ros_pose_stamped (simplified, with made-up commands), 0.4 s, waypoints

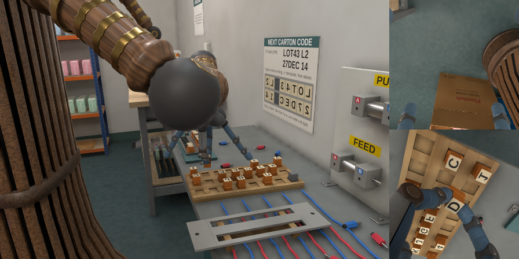R 440 -13 917, 1 0 -100, 20 98 0, 15, tips 0 -17 178, 128 0 171, -1 18 179, -129 0 171. L 211 743 1023, 0 0 -100, 93 -38 0, 195, tips 0 110 179, 110 0 179, 0 -110 179, -110 0 179. Base. Camera 413 -862 1271, -1 96 -30, 100 -1 -5
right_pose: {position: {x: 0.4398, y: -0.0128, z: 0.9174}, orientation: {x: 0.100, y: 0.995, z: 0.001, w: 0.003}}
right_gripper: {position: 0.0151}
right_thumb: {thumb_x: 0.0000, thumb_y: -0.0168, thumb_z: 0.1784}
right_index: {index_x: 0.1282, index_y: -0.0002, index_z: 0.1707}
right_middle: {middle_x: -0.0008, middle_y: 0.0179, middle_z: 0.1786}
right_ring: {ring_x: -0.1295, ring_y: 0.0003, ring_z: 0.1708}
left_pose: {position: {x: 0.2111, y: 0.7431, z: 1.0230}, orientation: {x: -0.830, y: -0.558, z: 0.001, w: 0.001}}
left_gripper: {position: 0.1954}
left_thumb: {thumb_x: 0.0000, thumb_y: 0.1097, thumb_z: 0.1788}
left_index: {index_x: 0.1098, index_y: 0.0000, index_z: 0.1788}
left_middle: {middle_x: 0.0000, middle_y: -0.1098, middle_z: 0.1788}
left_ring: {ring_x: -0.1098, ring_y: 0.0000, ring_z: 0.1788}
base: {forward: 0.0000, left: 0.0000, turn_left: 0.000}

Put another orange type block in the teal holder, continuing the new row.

right_pose: {position: {x: 0.4168, y: 0.0974, z: 0.9287}, orientation: {x: 0.339, y: 0.941, z: 0.000, w: 0.004}}
right_gripper: {position: 0.0004}
right_thumb: {thumb_x: 0.0000, thumb_y: -0.0053, thumb_z: 0.1721}
right_index: {index_x: 0.1192, index_y: -0.0002, index_z: 0.1757}
right_middle: {middle_x: 0.0006, middle_y: 0.0006, middle_z: 0.1689}
right_ring: {ring_x: -0.1297, ring_y: 0.0003, ring_z: 0.1703}
left_pose: {position: {x: 0.2113, y: 0.7439, z: 1.0222}, orientation: {x: -0.830, y: -0.558, z: 0.001, w: 0.001}}
